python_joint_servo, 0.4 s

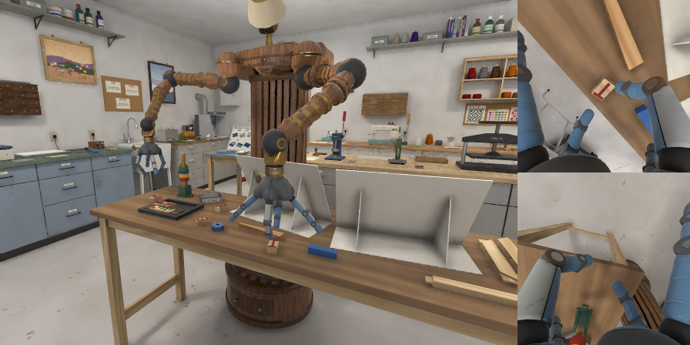R joints 91 100 -134 114 80 -45 -126, 391 -611 907, 0 1 -100, -86 51 0, 58, tips 0 -39 179, 147 0 157, 0 39 179, -146 0 157. L joints 43 87 -124 77 95 -56 44, 740 363 877, 0 0 -100, -98 -18 0, 62, tips 0 41 179, 146 0 157, 0 -41 179, -146 0 157. Torso joints 457. Base. Camera 1493 707 1236, -87 -46 -20, -47 88 0
right.servo_j([1.588, 1.744, -2.340, 1.989, 1.405, -0.794, -2.205])
right.gripper.move(0.058)
right.move_thumb(0.000, -0.039, 0.179)
right.move_index(0.147, 0.000, 0.157)
right.move_middle(0.000, 0.039, 0.179)
right.move_ring(-0.146, 0.000, 0.157)
left.servo_j([0.756, 1.520, -2.168, 1.353, 1.663, -0.976, 0.763])
left.gripper.move(0.062)
left.move_thumb(0.000, 0.041, 0.179)
left.move_index(0.146, 0.000, 0.157)
left.move_middle(0.000, -0.041, 0.179)
left.move_ring(-0.146, 0.000, 0.157)
torso.move(0.457)
base.move(0.000, 0.000, 0.000)

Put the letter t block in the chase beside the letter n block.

right.servo_j([1.590, 1.749, -2.337, 1.993, 1.409, -0.795, -2.207])
right.move_ring(-0.147, 0.000, 0.157)
left.servo_j([0.724, 1.458, -2.201, 1.280, 1.641, -0.933, 0.847])
left.gripper.move(0.061)
left.move_thumb(0.000, 0.040, 0.179)
left.move_middle(0.000, -0.040, 0.179)
torso.move(0.455)
